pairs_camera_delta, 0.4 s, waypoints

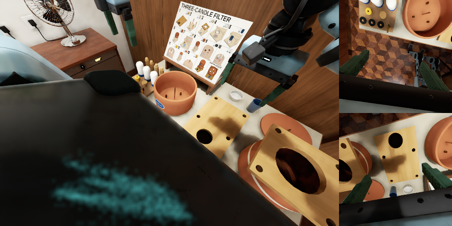R 211 -66 326, 0 54 84, -71 -59 38, 110. L -162 -271 397, 0 54 84, 71 59 -38, 110. Base. Head 45 57. Camera 548, 0 -54 -84

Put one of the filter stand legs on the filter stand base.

R: position x=+3 y=+1 z=+0 rotation rx=+0.2 ry=-0.1 rz=+0.1 | L: position x=+2 y=+0 z=-1 rotation rx=+0.1 ry=-0.2 rz=+0.2 | base forward=+23 left=+12 turn_left=+0.6
